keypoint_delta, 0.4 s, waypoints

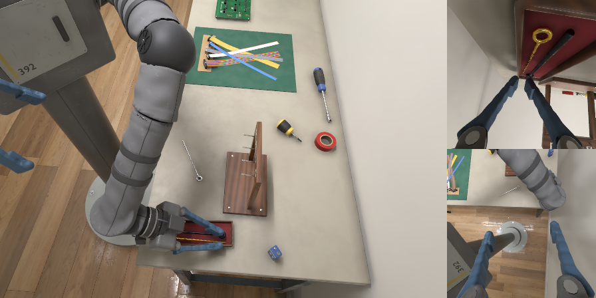R -322 412 277, 42 90 11, 14 5 -99, 124. L 9 701 161, 82 57 -6, 7 0 100, 15. Camera 736, 3 86 51, 100 -4 0

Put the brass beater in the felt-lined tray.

L500461500492514536487514464
